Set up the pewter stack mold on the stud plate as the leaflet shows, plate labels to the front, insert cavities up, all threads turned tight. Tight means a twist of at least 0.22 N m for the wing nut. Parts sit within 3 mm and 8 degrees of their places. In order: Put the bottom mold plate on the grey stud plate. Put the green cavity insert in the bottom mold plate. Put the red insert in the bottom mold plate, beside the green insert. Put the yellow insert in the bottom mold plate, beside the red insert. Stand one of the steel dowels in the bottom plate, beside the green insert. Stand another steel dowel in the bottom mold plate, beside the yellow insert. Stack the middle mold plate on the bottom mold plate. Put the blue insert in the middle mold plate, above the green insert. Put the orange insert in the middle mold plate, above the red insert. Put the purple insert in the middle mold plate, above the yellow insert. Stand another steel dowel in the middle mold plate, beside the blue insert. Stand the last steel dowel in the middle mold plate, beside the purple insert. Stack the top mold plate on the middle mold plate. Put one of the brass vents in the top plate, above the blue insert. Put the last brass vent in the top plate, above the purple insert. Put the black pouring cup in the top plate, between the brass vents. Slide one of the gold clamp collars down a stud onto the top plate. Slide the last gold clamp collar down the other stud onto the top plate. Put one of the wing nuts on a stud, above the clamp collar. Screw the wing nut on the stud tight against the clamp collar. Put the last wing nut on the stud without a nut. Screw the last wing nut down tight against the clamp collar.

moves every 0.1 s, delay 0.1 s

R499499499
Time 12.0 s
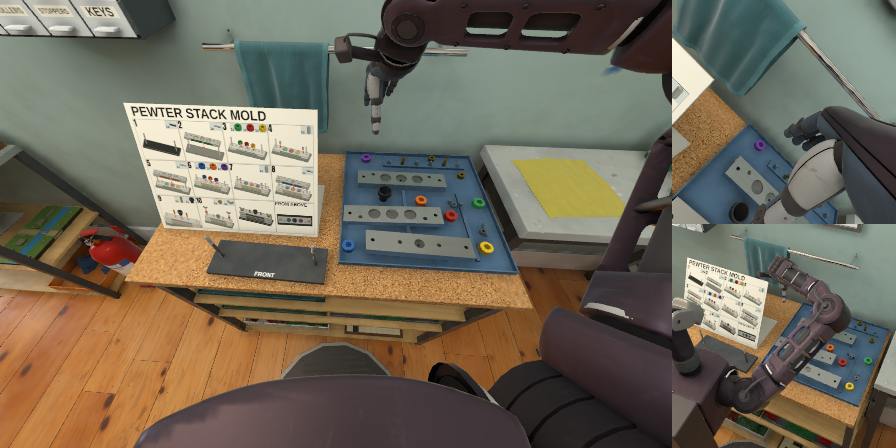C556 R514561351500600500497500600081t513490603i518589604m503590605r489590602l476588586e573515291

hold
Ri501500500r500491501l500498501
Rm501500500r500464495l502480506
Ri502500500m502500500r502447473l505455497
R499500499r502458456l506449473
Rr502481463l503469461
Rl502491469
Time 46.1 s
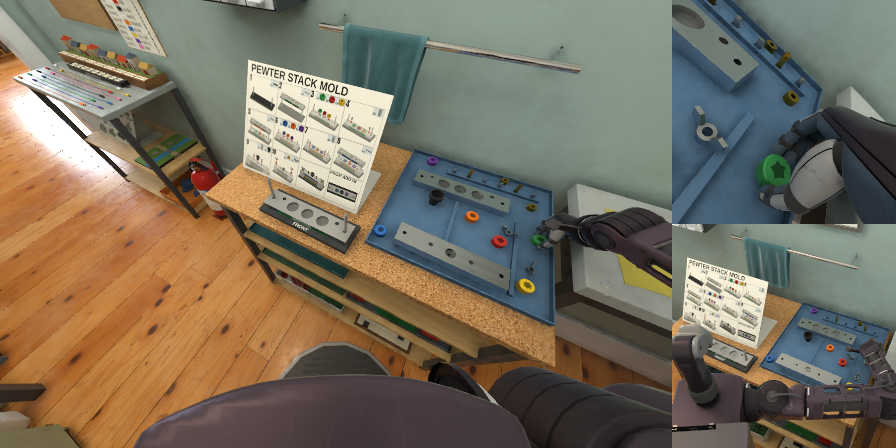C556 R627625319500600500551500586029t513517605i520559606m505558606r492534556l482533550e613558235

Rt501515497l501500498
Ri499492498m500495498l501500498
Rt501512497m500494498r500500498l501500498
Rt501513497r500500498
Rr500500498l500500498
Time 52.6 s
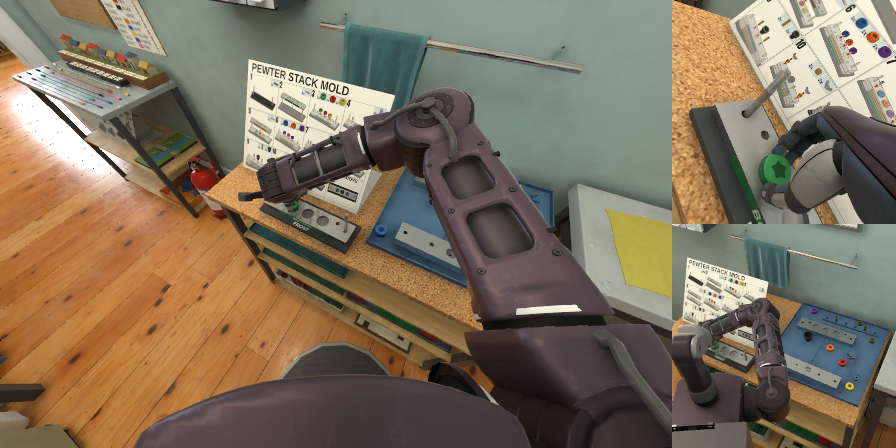C556 R467619344500600500500500600026t512519604i520558605m504558605r491536547l482535543e528546311

Rt500495500i500506500m500506500r500500501l500500501
Rt500495500i500506500r500499504l501498502
Ri500505500m501502500r500499503l500499504
Ri500504500r500499505l500499503
Rt501500500r500499504
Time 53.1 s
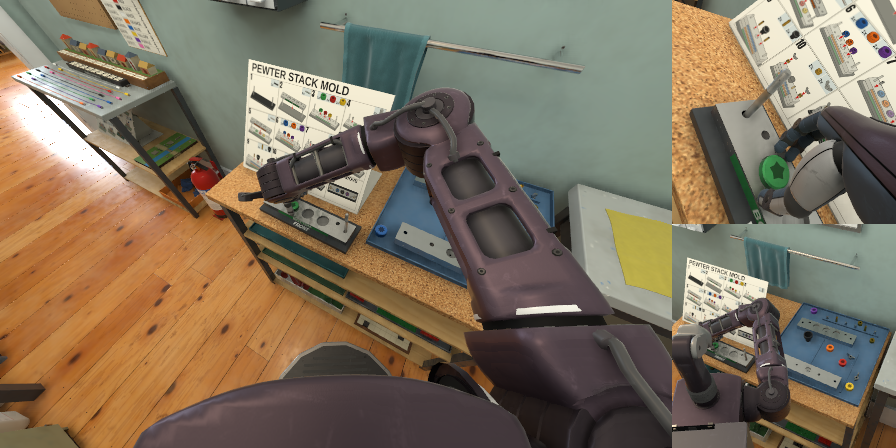C556 R467619344500600500500500600038t512514604i520565605m505564605r491535550l482533545e528546311

Rr500499504l500500501
Rt500501500m500501500r500500502l501500501
Rt500501500i500499500l501500501
Rl500500501
Rl500500501
Rt500501500i500498500l500500501e505508501
Rl501500501e509519502
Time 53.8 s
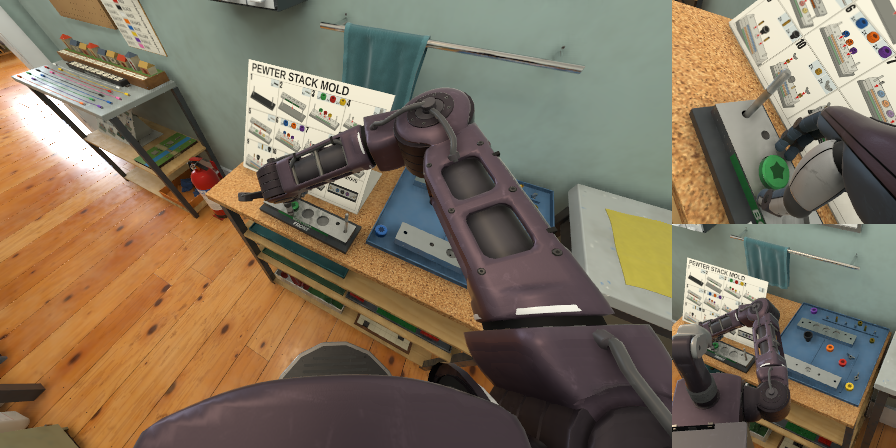C556 R467619344500600500500500600039t513514604i520566605m505565605r491534555l482533548e528546311

Re510523502
Rl500500501
Rl500500501
hold
hold
R504490499
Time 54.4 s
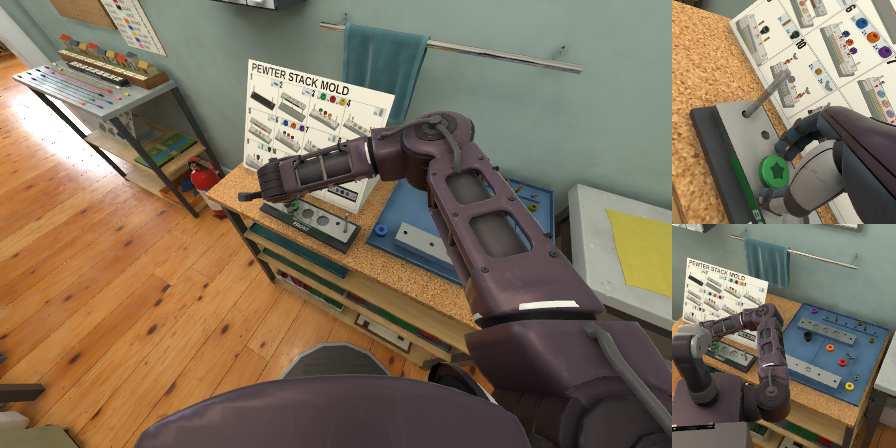C556 R467619344500600500500500600037t513514604i520565605m505565605r491534555l482533550e532553311

R510480498t500498500i500501500m500501500e509479500
R523473495e520462498
R537472492t500499500e535460495
R546473490499499500500e544461491
R550475490e546465487
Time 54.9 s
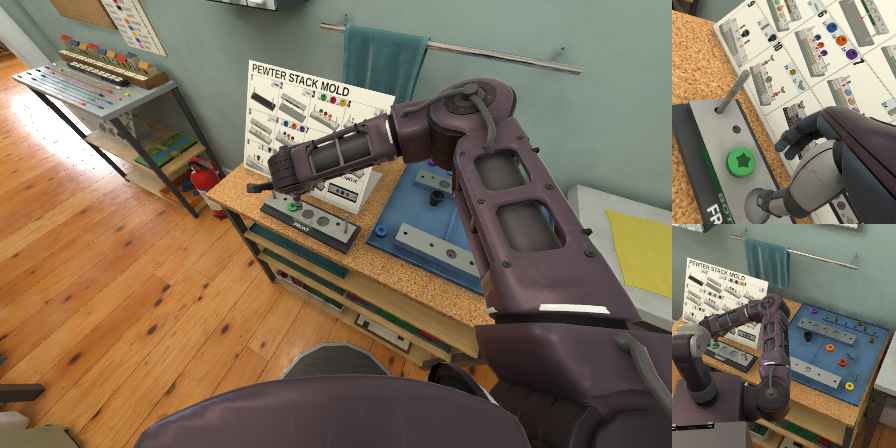C556 R477610343500600501500499600040t512513604i520565605m505566605r491534555l482533550e540541311

R551476489500499500500e548472484
R552479489500499500500e552480480
R553486489499498499500
R554493489
R555500489
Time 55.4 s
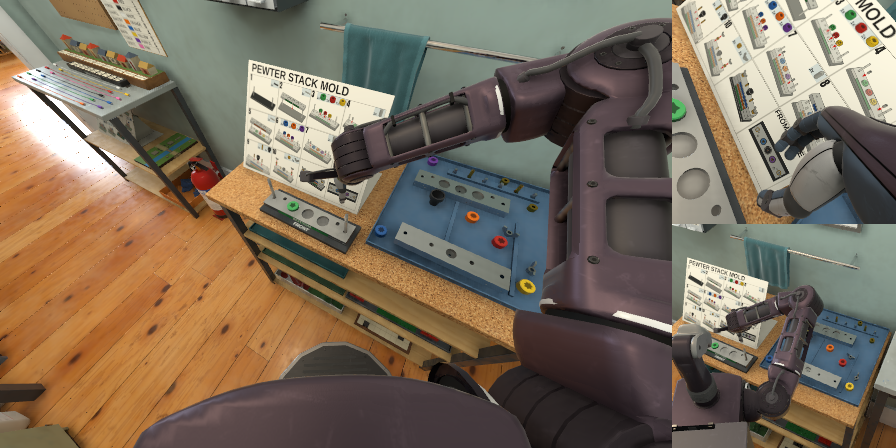C556 R503599338499600500498500600040t512513604i520565605m505566605r491534555l482533550e565528302

R556504489500499500500
R555507488
R554508488500498500500e549521459
R554509489e549527453
R555510489e542528450
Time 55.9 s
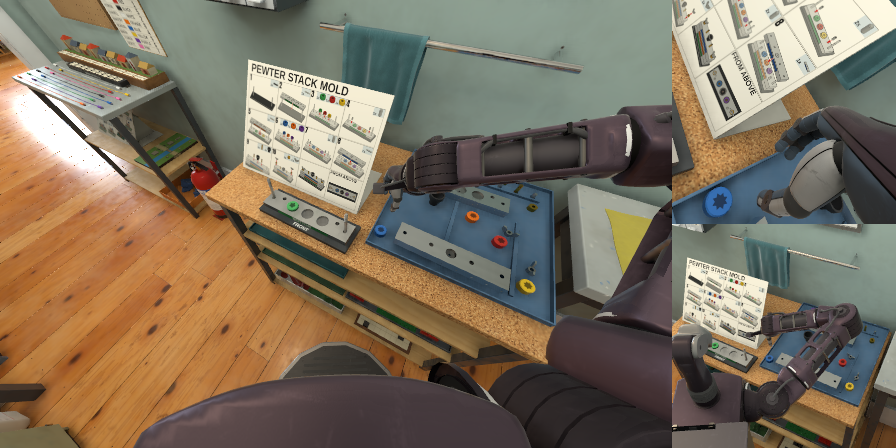C556 R531601332499600500495500600040t512513604i520565605m505566605r491534555l482533550e593535284

R555510489500499499500e536529447
R554510489e529527446
R555511489500499499500
R554512490
R553512490500499500500
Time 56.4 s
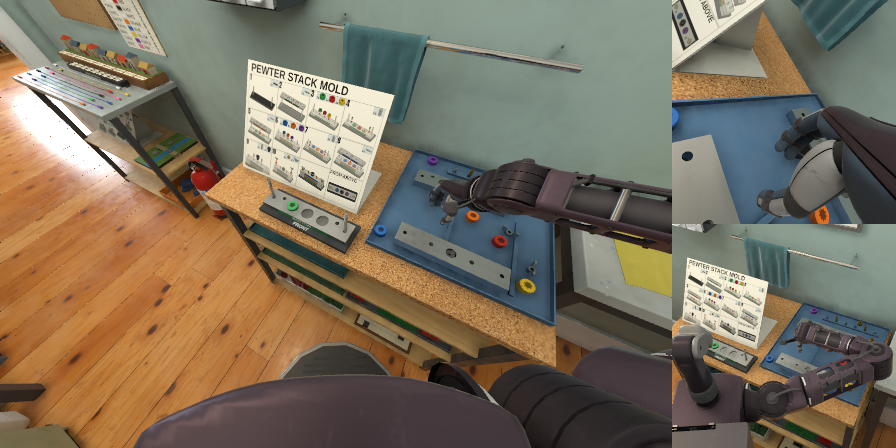C556 R560606326500600500493500600040t512513604i520565605m505566605r491534555l482533550e610549257

R553513490499498500500
R554513490
R552513490500499499500
R547513491
R540513492500499499500
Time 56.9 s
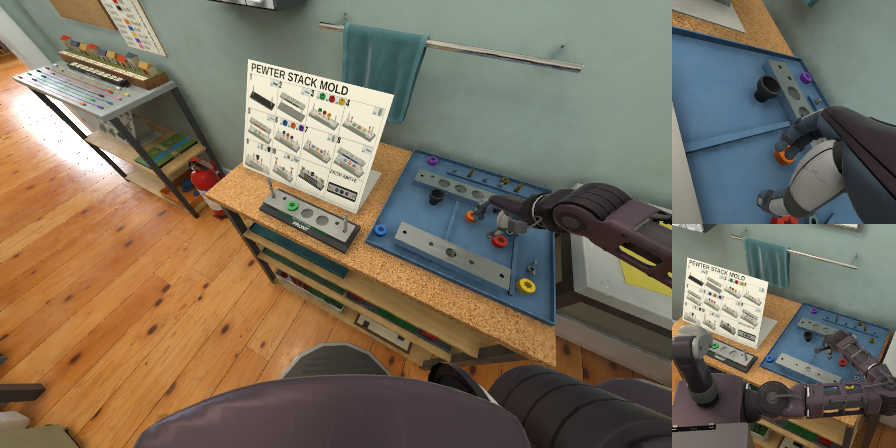C556 R588613321499600500491500600040t512513604i520565605m505566605r491534555l482533550e613557236

R529511494
R519508497
R509504499
hold
hold
